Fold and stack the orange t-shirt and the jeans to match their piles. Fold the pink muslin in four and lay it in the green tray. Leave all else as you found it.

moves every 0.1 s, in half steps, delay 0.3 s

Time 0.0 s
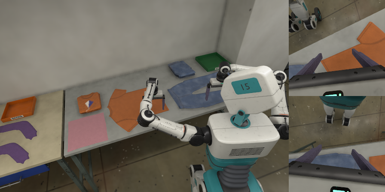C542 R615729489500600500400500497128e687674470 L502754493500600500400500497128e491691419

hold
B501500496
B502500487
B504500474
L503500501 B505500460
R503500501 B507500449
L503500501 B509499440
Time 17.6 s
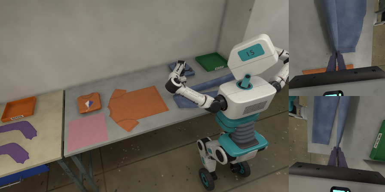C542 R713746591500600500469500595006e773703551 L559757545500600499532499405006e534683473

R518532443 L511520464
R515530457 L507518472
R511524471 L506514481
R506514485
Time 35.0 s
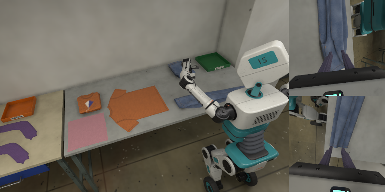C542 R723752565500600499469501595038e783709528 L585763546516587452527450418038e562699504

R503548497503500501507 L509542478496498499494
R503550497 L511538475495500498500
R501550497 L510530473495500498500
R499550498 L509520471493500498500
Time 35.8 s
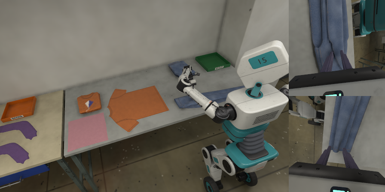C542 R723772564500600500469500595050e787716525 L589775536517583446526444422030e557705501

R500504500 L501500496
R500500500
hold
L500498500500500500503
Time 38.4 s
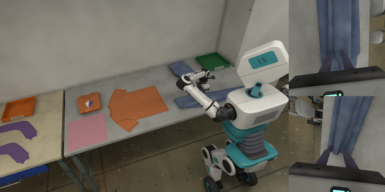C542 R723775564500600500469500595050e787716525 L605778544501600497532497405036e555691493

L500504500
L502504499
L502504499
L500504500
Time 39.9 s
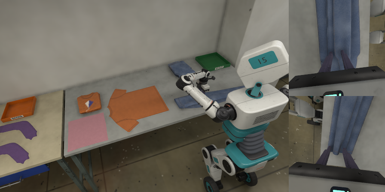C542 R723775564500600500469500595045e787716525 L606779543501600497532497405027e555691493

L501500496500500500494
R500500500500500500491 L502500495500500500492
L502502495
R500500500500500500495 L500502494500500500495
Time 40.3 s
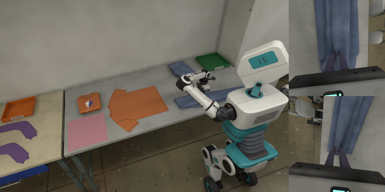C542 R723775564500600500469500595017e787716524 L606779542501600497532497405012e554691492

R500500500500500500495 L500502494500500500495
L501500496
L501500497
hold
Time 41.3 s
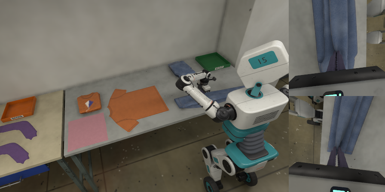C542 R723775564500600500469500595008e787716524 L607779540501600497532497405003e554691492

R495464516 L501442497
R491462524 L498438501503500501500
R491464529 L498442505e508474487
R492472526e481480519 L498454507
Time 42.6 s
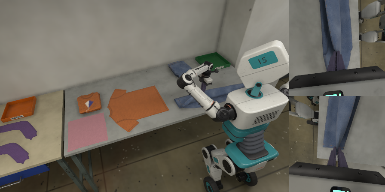C542 R721763572500600500469500595007e782711531 L606759541500600500531500405003e555683487

R496496514 L490460527
R496494514 L489460529
R495492516 L488462532
R495494516 L486464534
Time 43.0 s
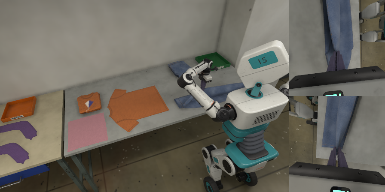C542 R720762574500600500469500595007e781711532 L605753544500600500531500405003e556682487

R495494516 L487468536
R496494518 L485470541
R495492521 L480470547
R495492521 L481474549e529496524
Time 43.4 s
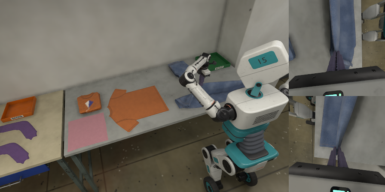C542 R719760578500600500469500595007e779710534 L603745551500600500531500405003e559681489

R496494518 L483478544
L488486527501498502500
R503502501 L494498506
R506510492 L502510480
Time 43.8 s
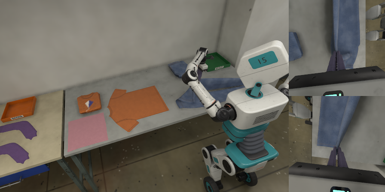C542 R717759582499600500469500595007e775708537 L599739562501600500531500405003e566680495

R508516487 L506518462
R509516484 L509520459
R508512487 L509518465
R506508492 L505510479
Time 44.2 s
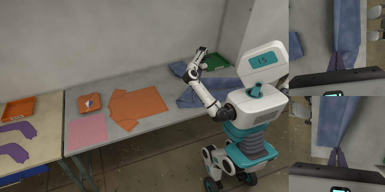C542 R717760581499600500469500595007e776709537 L600740560500600500532500405003e564680494

hold
hold
hold
hold
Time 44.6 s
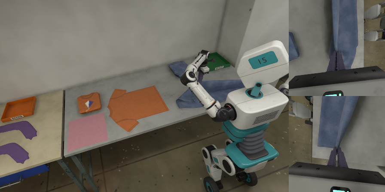C542 R718762579499600500469500595007e777710535 L601743555500600500532500405003e561680491

R503502497 L502502487
R504504494 L504502475
R504506492 L508504463e488490477
R505508490 L513508457e487490475
R506510487 L512512456e484494478
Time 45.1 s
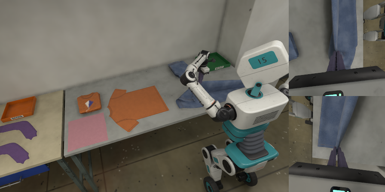C542 R718762579499600500469500595007e778710535 L602743553500600500532500405003e561680491

R504510488 L511512458e485498480
R504510488 L512518460e485500482
R504512488 L512524462e487502486
R504512488 L511528464e487504487
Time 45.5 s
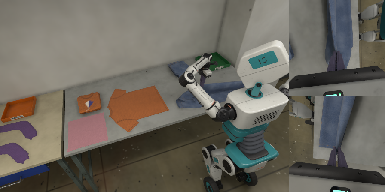C542 R719764577500600500469500595007e779711534 L604745545500600500532500405003e558679486

R504512488 L510532467e488506489
R504510488 L509536470e489508493
R505510490 L509538471e490508495
R505510490504500501500 L508538474503500501500
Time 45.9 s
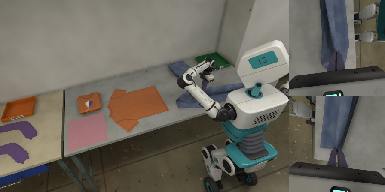C542 R720766574500600500469500595007e781712532 L607750537500600500532501405003e555679483

R503512490507500502500 L509536476507500502500
R503510490510498503500 L509536478510500503500
R503510490510500503500 L506538481510500503500
R503512490511500502500 L506538481510502503500
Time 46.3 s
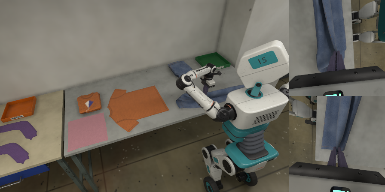C542 R721769571499600503469497595007e783714529 L609759530499600503532503405003e552681481

R503512490510500503500 L507538483510502503500e499496496
R504508492508500504500 L506532487509500501500e516472492
R502506495505500502500 L504522492507500502500e529452486
R501502497503500501500 L501510496e523466488
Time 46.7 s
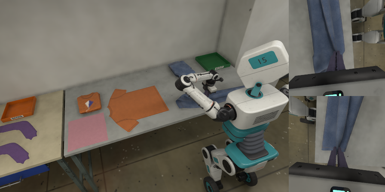C542 R721772569497599511469489594007e787716524 L610768526496599510531511406003e552681480

Le509488495
hold
R500500500
hold
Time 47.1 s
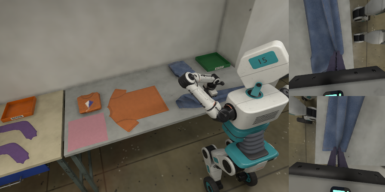C542 R722772569496599513469486594007e789717522 L611771525495599514531514406003e556675478

R500500500500500500528 L500500500500500500532
R500500500
hold
hold
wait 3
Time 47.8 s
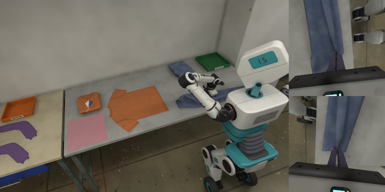C542 R721772569496599513469486594017e789717522 L611771525495599513531514406019e556674478

hold
R500500500500500500536 L500500500500500500535
hold
hold
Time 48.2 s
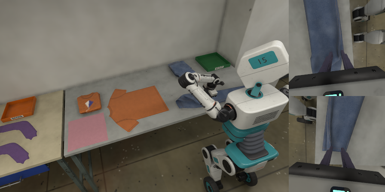C542 R722772569496599513469486594035e789717522 L611771525495599513531514406035e556674478

hold
hold
hold
hold
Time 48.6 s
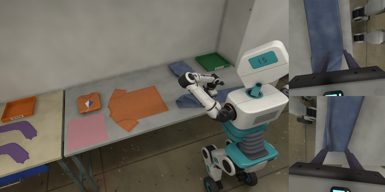C542 R722772569496599513469486594071e789717522 L611771525495599513531514406070e556674478

hold
R503488497497500499500 L499488498497502499500
R508466491493500498500 L500468494493508498500
R513448489490500497500 L495450491489516498500
R517440494488500496500 L487436492487524498500
R520442504488500496500 L470434500487530498500
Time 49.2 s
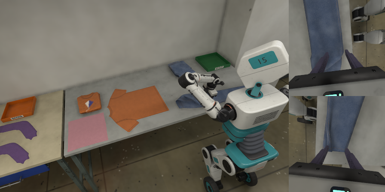C542 R722770568496599512469488594071e788716523 L611769525496599512530513405070e555675477

R524450513490500497500 L451438511489532499500
R523464517492500496500e491480510 L444450515491528499500
R519480519495500498500e492482507 L450468513494520500500
R512492515497500499500e494492506 L465484510496512501500
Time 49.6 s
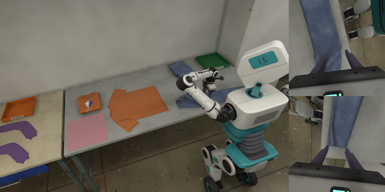C542 R725759567498600504469495595071e787714525 L607757524499600505514505401070e552676473

Re496502506 L485494505498506501500
L496498501
hold
hold
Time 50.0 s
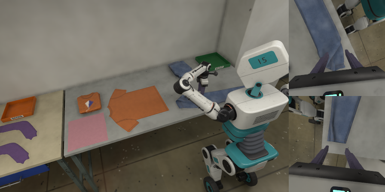C542 R729754571500600500468500595071e785711526 L597749527500600500498500400070e548679470

L484510508501502502494
L467522514500506500483
L448532520500508500500e482522491
L436538524500510500472e480526492
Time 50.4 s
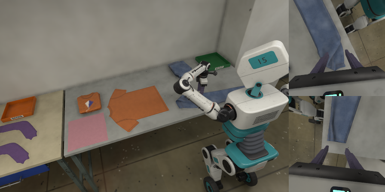C542 R729754571500600500468500595071e785711526 L596749527500600500497500400070e547680470

L433540525500512500500e479530495
L433542525500512500495
R500500500 L446532521501510502500
L465522514503506501500
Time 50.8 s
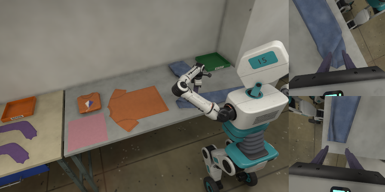C542 R729754571500600500468500595071e785711526 L584756532500600499490499400041e543686469

L484510508
hold
hold
L500500500
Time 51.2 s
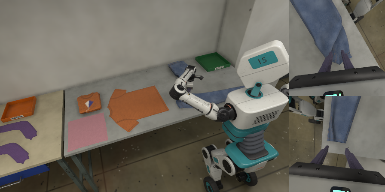C542 R729754571500600500468500595071e785711526 L574763536500600500484500401036e541690468

L498502501
L491518503500496500500
L483536506500492500500
L484546503500492500500
L494548502500496500500
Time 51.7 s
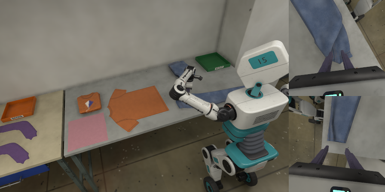C542 R729754571500600500468500595071e785711526 L574763536500600500484500401036e541690468

L500550500
L500546500e492528509
L500528500
L500510500
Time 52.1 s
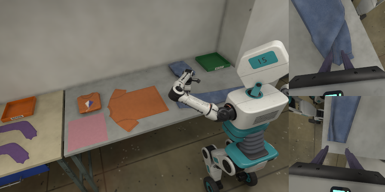C542 R729754571500600500468500595071e785711526 L571773537500600500489500401036e539695470

hold
hold
hold
hold
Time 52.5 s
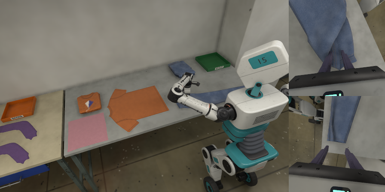C542 R729754571500600500468500595071e785711526 L571778537500600500488500401036e538697470

L500502500
L500504500
L500506500
L500506500
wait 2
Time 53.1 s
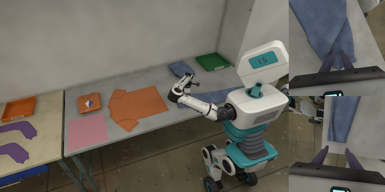C542 R729754571500600500468500595071e785711526 L571779537500600500488500401036e538698470

hold
L501502502500500500494
L501502504500500500488
L502502506
L502502506500500500482
hold
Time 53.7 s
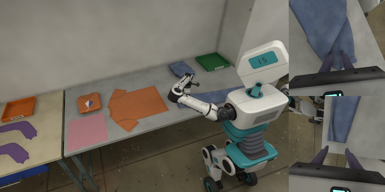C542 R729754571500600500468500595071e785711526 L571780537500600500489500401036e538698470

L499502504500500500493
L500502506
L500502506500500500496
L500502506
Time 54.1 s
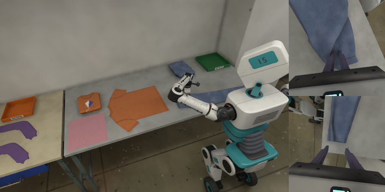C542 R729754571500600500468500595071e785711526 L571780538500600500489500401012e539698472

L500502506
L500502506
hold
hold
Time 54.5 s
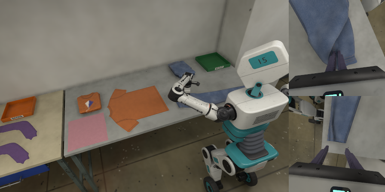C542 R729754571500600500468500595071e785711526 L571779539500600500488500401009e539698472

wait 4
L499492503
L497480503500500500523
L490470508
L483470512500500500531
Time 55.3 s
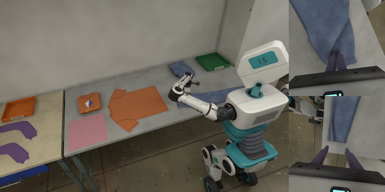C542 R729754571500600500468500595071e785711526 L571779539500600500488500401008e539697473

L487490511
L494512506
L499526503
L500530500
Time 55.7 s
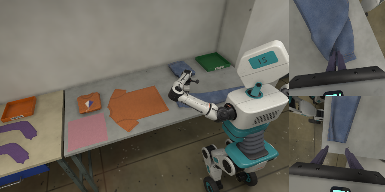C542 R729754571500600500468500595071e785711526 L569774541500600500489500401023e540696473

L499520498
hold
hold
hold
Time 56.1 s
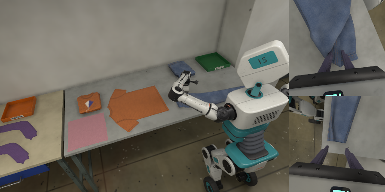C542 R729754571500600500468500595071e785711526 L569779542500600500488500401038e539698474

L500502500
L500504500
L500508500
L500510500
L500510500
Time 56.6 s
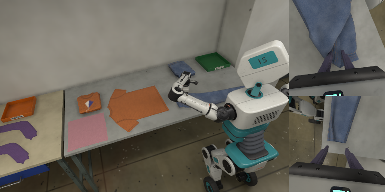C542 R729754571500600500468500595071e785711526 L569779542500600500488500401038e539699474

L500510500
hold
hold
hold
hold
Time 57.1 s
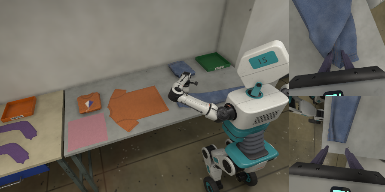C542 R730754571500600500468500595071e785711526 L569780542500600501488501401038e539699474

L499510498497500499495
hold
L500508500
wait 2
L501510496
L501510496498500501494
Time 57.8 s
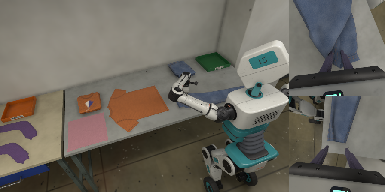C542 R730754571500600500468500595071e785711526 L569780542500600501489501401033e539699474

hold
L499510496
hold
L499510496496500499494
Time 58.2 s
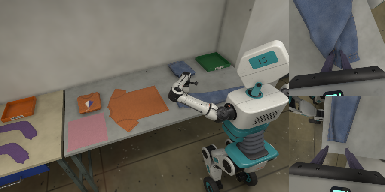C542 R730754571500600500468500595071e785711526 L569780542500600501489501401028e539699474

hold
hold
L498508494498500501500
L498510494498500501494
L499510496
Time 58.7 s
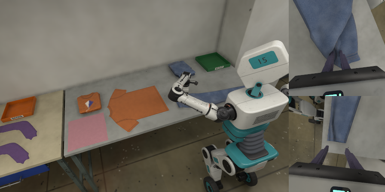C542 R730754571500600500468500595071e785711526 L569780542500600501489501401023e539699474

hold
hold
L499508496498500501493
hold
hold
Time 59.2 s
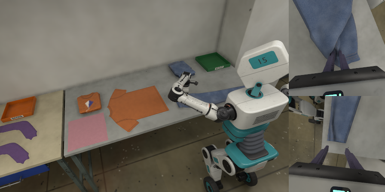C542 R730754571500600500468500595071e785711526 L569780542500600501488501401018e539699474

hold
L499508498497500499494
hold
hold
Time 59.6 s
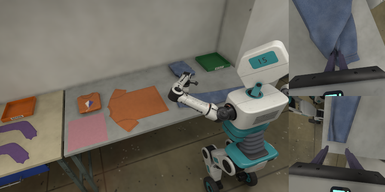C542 R730754571500600500468500595071e785711526 L569780542500600501488501401013e539699474

hold
L498508501498500501495
L498508501498500501495
hold
hold
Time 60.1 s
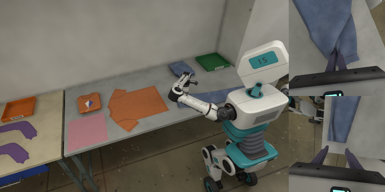C542 R730754571500600500468500595071e785711526 L569780541500600500488500401008e539699474

L498508501
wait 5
L497498499500504500500
L496488495500508500500
L494482494500510500500
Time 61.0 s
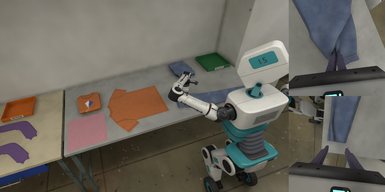C542 R730754571500600500468500595071e785711526 L569779542500600500488500401007e539699474

L494480494500510500500
L497486497501508502500
L500494500501504502490
L501498502500500500500
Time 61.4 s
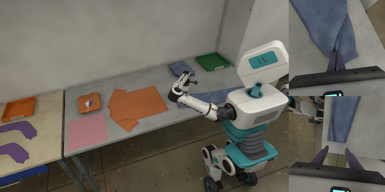C542 R729754571500600500468500595071e785711526 L568776541500600500482500402004e539698472

hold
L500500500
hold
hold
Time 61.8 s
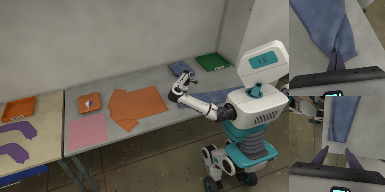C542 R729754571500600500468500595071e785711526 L568775540500600500480500402004e539698472

L497496499500506500500
L494492500500510500500
L492488501500514500500
L489486499500520500500
L489486499500522500500
L489486499500522500500
